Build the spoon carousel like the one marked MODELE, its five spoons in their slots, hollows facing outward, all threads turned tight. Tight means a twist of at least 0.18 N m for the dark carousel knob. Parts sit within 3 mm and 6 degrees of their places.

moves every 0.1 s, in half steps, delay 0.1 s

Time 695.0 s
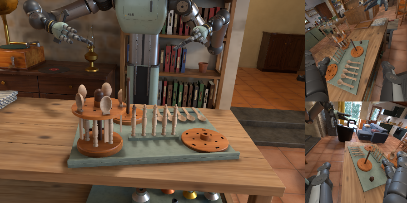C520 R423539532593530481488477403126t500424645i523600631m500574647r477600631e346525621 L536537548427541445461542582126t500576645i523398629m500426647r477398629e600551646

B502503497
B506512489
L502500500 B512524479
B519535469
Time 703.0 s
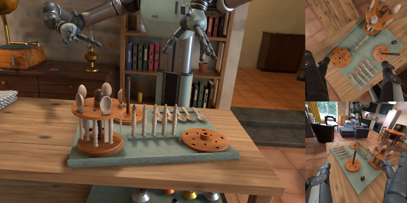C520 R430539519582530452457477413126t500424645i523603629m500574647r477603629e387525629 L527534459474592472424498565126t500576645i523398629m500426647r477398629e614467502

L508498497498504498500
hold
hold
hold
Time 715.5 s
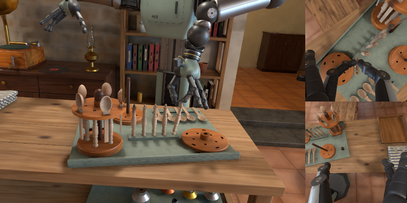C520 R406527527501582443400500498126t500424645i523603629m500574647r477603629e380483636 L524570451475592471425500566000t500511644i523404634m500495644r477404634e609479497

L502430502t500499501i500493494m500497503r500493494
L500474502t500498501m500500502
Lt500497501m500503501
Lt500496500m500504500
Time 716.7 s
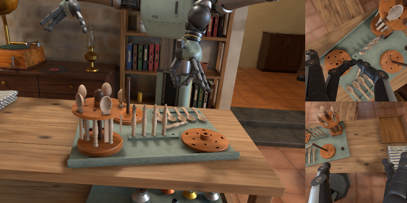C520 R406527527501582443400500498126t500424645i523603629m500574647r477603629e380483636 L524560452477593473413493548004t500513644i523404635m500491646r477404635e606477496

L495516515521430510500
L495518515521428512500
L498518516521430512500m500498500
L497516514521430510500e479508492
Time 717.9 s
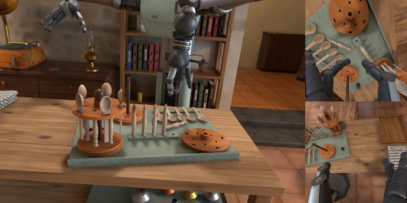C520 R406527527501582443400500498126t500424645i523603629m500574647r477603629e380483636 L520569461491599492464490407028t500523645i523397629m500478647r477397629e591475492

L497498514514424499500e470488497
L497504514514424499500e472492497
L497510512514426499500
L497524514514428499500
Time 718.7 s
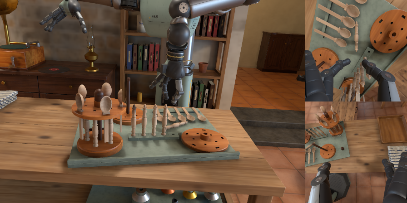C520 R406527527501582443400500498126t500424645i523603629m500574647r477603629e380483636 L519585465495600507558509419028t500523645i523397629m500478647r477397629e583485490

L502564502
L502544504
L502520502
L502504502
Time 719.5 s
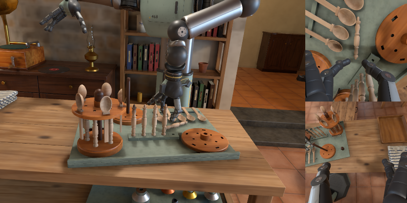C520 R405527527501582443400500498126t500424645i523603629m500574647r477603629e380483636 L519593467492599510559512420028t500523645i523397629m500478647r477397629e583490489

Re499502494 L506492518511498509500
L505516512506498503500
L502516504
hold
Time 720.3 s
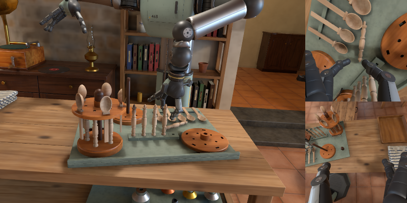C520 R406527527501582443400500498126t500424645i523603629m500574647r477603629e380483636 L519595469490598514559517421028t500523645i523397629m500478647r477397629e585492490

L502502502
L502506502
L504508504500502500500
L504508504
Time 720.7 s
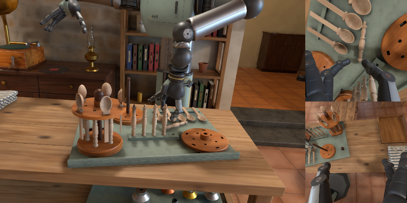C520 R406527527501582443400500498126t500424645i523603629m500574647r477603629e380483636 L519596469490598514559517421028t500523645i523397629m500478647r477397629e585493490

L502508502
L500510500
L502510500
L502508502
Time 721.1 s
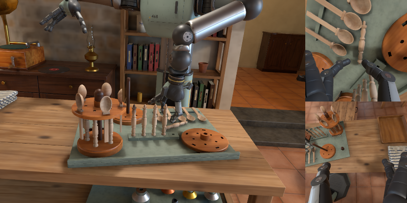C520 R406527527501582443400500498126t500424645i523603629m500574647r477603629e380483636 L519599469490598514558517421028t500523645i523397629m500478647r477397629e585494490

L502508502e492500499
L502510502
L502508502
L502508502
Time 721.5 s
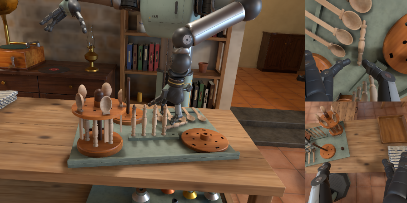C520 R406527527501582443400500498126t500424645i523603629m500574647r477603629e380483636 L519601469490598514558517421028t500523645i523397629m500478647r477397629e584494490

L502508502
L502510502
L502510502
L502508502
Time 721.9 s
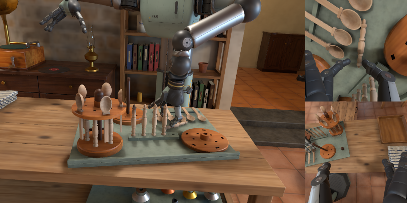C520 R406527527501582443400500498126t500424645i523603629m500574647r477603629e380483636 L519603469490598514558517421028t500523645i523397629m500478647r477397629e583496490

L500506500
hold
L502498502
Lt500499500m500502500
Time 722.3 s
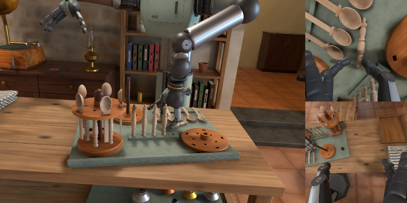C520 R406527527501582443400500498126t500424645i523603629m500574647r477603629e380483636 L519604469490598514558517421028t500523645i523397629m500478647r477397629e583496490

Lt500496500m500505500
hold
Lt500496500m500505500
Lt500496500m500505500
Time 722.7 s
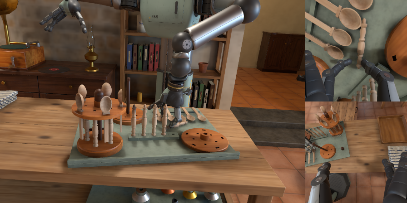C520 R406527527501582443400500498126t500424645i523603629m500574647r477603629e380483636 L519604469490598514558517421019t500520645i523397629m500483647r477397629e583496490

Lt500496500m500505500
Lt500496500m500505500
Lt500496500m500505500
Lt500496501m500505500
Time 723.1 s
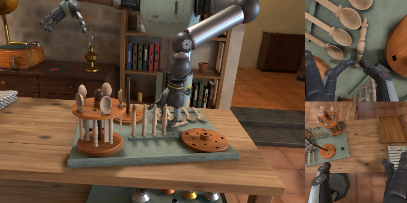C520 R406527527501582443400500498126t500424645i523603629m500574647r477603629e380483636 L519604469490598514558517421009t500515645i523397629m500489647r477397629e583496490

Lt500496501m500505500
Lt500496500m500505500
Lt500495500m500505500
Lt500494500
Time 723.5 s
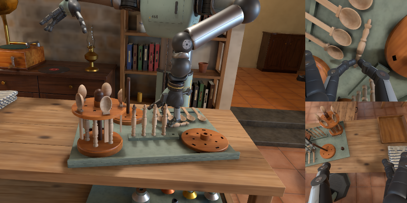C520 R406527527501582443400500498126t500424645i523603629m500574647r477603629e380483636 L519604469490598514558517421000t500511645i523397629m500494647r477397629e583496490

L502494502
L502490502t500499499m500503498
L502488502t500495498i500502501m500509496r500502501
L502488502t500492496i500505505m500513494r500505505
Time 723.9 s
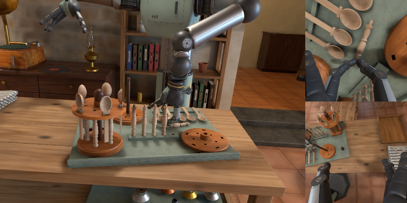C520 R406527527501582443400500498126t500424645i523603629m500574647r477603629e380483636 L519603469490598514558517421000t500509645i523398630m500495647r477398630e584495490

L502488502i500506505m500513494r500506505
L502488502i500506505r500506505
L502488502i500506505r500506505
L502488502i500506505r500506505
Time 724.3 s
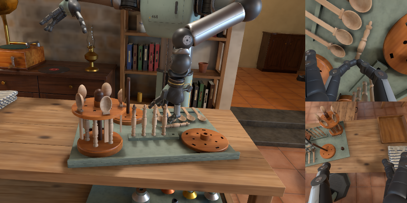C520 R406527527501582443400500498126t500424645i523603629m500574647r477603629e380483636 L519600469490598514558517421000t500509645i523405636m500496646r477405636e584494490

L502488502i500507505r500507505
L502486500t500497499i500504503m500505498r500504503
L502488500t500498499i500499499m500504498r500499499
L502494502
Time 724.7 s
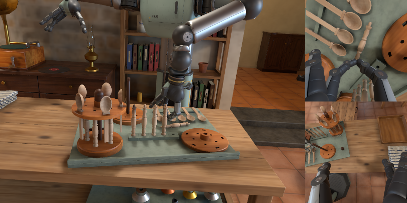C520 R406527527501582443400500498126t500424645i523603629m500574647r477603629e380483636 L519598469490598514558517421000t500509645i523409639m500495647r477409639e585493490

Lt500498498i500496497r500496497
hold
hold
L498494502496512498500t500499499i500496497m500502499r500496497
L494490501492524497500t500506500i500496497m500493500r500496497
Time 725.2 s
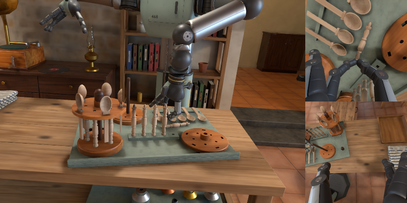C520 R406527527501582443400500498126t500424645i523603629m500574647r477603629e380483636 L519598469491599513556516418000t500510644i523407637m500495646r477407637e584492490

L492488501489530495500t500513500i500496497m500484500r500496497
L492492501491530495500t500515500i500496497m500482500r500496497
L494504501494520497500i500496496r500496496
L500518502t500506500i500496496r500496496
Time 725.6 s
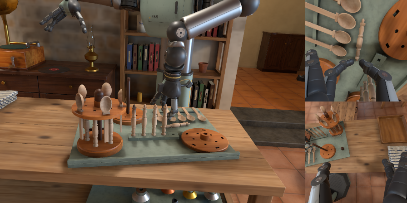C520 R406527527501582443400500498126t500424645i523603629m500574647r477603629e380483636 L517596469496600509540510409022t500520644i523403635m500481646r477403634e580490489

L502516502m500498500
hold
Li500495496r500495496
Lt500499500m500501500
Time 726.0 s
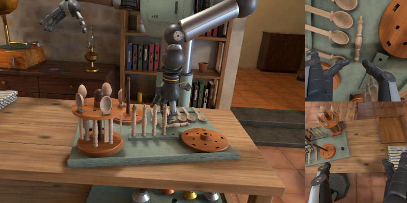C520 R406527527501582443400500498126t500424645i523603629m500574647r477603629e380483636 L517599469496600508539509408030t500524645i523404635m500477646r477404635e579491489

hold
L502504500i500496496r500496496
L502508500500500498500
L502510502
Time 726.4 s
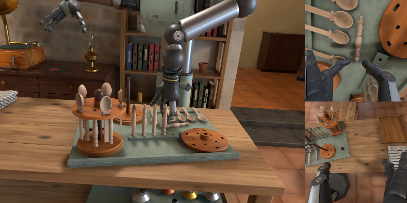C520 R406527527501582443400500498126t500424645i523603629m500574647r477603629e380483636 L517600469496600508539509408028t500524645i523400631m500478646r477400631e578492489

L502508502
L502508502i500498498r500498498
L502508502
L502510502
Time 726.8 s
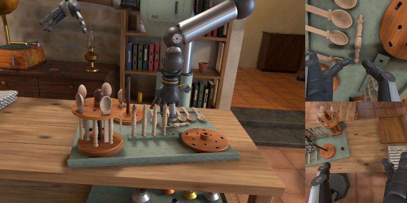C520 R406527527501582443400500498126t500424645i523603629m500574647r477603629e380483636 L517602469497600508539508408028t500523645i523402633m500478646r477402633e578493489

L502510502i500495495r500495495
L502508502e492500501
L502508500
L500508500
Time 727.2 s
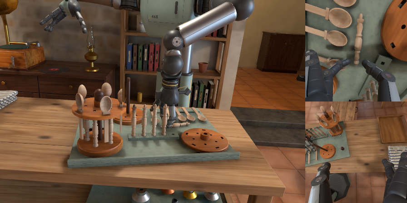C520 R406527527501582443400500498126t500424645i523603629m500574647r477603629e380483636 L517604469497600508539508408028t500523645i523402633m500478646r477402633e577494489

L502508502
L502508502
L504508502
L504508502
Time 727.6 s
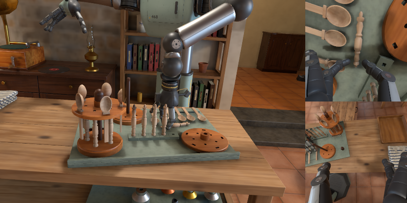C520 R406527527501582443400500498126t500424645i523603629m500574647r477603629e380483636 L517606469497600508539508408028t500523645i523402633m500478646r477402633e576495489

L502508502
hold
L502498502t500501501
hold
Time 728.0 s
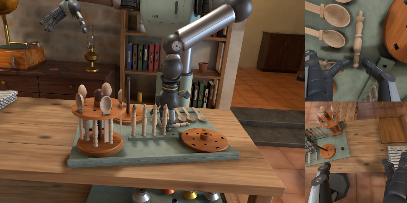C520 R406527527501582443400500498126t500424645i523603629m500574647r477603629e380483636 L517607469497600508539508408028t500523645i523402633m500478646r477402633e576495489

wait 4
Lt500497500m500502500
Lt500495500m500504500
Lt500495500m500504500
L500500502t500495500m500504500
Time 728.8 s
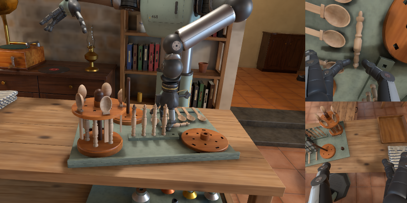C520 R406527527501582443400500498126t500424645i523603629m500574647r477603629e380483636 L517607469497600508539508408022t500520645i523402633m500481646r477402633e576495489

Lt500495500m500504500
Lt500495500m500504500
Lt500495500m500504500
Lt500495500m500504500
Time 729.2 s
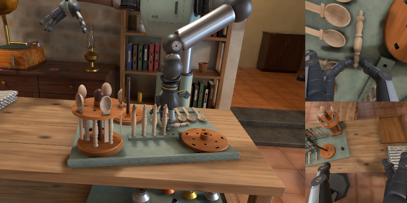C520 R406527527501582443400500498126t500424645i523603629m500574647r477603629e380483636 L517607469497600508539508408014t500516645i523402633m500484646r477402633e576496489

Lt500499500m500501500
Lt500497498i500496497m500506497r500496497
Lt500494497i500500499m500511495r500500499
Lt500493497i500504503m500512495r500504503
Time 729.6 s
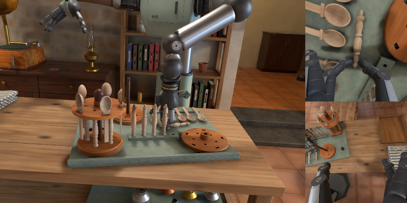C520 R406527527501582443400500498126t500424645i523603629m500574647r477603629e380483636 L517607469497600508539508408011t500515645i523401632m500486646r477401632e576496489

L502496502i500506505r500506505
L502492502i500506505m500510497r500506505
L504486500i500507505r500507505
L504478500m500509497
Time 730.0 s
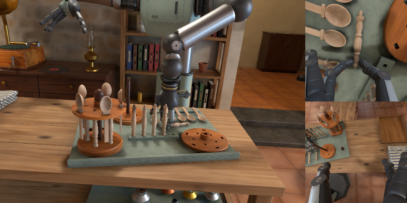C520 R406527527501582443400500498126t500424645i523603629m500574647r477603629e380483636 L517606469497600508539508408010t500514645i523408638m500487646r477408638e576495489

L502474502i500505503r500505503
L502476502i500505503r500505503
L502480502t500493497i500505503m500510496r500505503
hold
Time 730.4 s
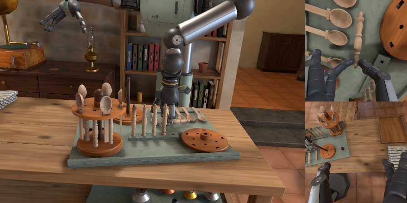C520 R406527527501582443400500498126t500424645i523603629m500574647r477603629e380483636 L517601469497600508539508408010t500514644i523414641m500487646r477414641e578492489

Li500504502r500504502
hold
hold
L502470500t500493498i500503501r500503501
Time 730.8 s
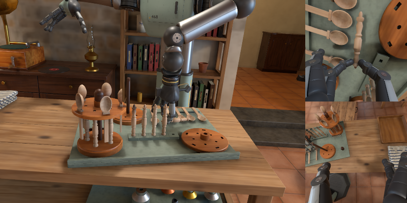C520 R406527527501582443400500498126t500424645i523603629m500574647r477603629e380483636 L517600469497600508539509408009t500514644i523418643m500487646r477418643e578492489

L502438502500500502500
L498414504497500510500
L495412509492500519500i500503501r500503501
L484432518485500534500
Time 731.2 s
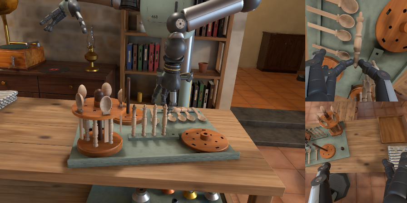C520 R405527527501582443400500498126t500424645i523603629m500574647r477603629e380483636 L516584469490599505538508408009t500514645i523421644m500487646r477421644e587484490

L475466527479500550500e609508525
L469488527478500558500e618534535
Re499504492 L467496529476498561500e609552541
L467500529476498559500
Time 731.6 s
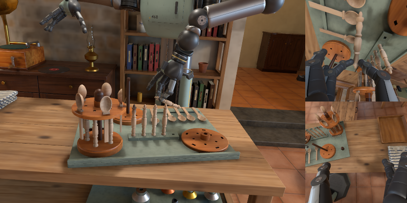C520 R406526527501582443400500498126t500424645i523603629m500574647r477603629e380484636 L507579475447584486536507407009t500514645i523422645m500487646r477422645e611490497

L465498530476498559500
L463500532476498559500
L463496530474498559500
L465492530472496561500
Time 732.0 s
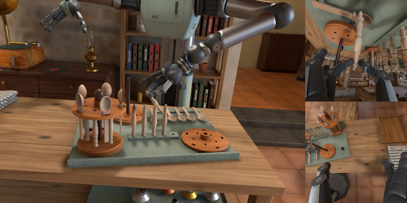C520 R406527527501582443400500498126t500424645i523603629m500574647r477603629e380483636 L499577480421555473535505407009t500514645i523422645m500487646r477422645e624504506

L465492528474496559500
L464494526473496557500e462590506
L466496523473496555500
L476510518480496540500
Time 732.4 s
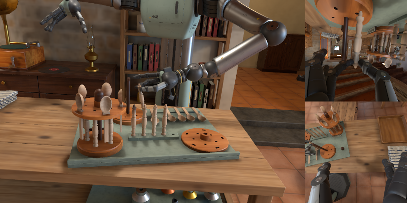C520 R406527527501582443400500498126t500424645i523603629m500574647r477603629e380483636 L491574485408512463537501407009t500514645i523422645m500487646r477422645e619522508

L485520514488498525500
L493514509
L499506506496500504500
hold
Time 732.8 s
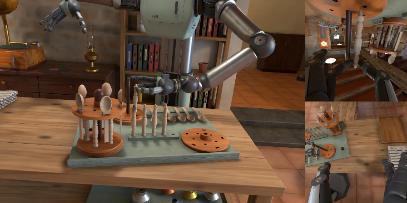C520 R406527527501582443400500498126t500424645i523603629m500574647r477603629e380483636 L489577486408500462538500408009t500514645i523422645m500487646r477422645e614530510

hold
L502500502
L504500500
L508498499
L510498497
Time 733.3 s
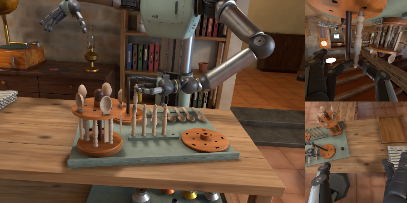C520 R406527527501582443400500498126t500424645i523603629m500574647r477603629e380483636 L490577486408500462538500408009t500514645i523422645m500487646r477422645e614530510

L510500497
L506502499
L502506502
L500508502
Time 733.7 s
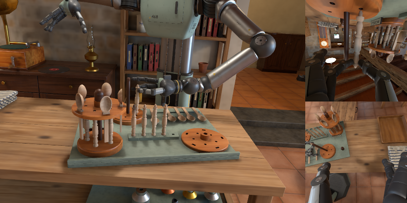C520 R406527527501582443400500498126t500424645i523603629m500574647r477603629e380483636 L491578485408500462538500408009t500514645i523422645m500487646r477422645e614531510

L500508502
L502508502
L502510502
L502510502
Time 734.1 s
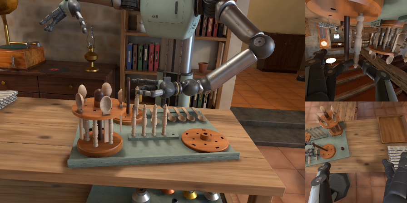C520 R406527527501582443400500498126t500424645i523603629m500574647r477603629e380483636 L491580485408500462538500408009t500514645i523422645m500487646r477422645e614532511

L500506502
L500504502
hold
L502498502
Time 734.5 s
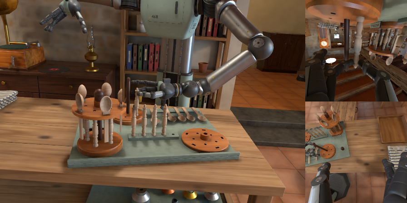C520 R406527527501582443400500498126t500424645i523603629m500574647r477603629e380483636 L491581486408499462538500408009t500514645i523422645m500487646r477422645e613533511

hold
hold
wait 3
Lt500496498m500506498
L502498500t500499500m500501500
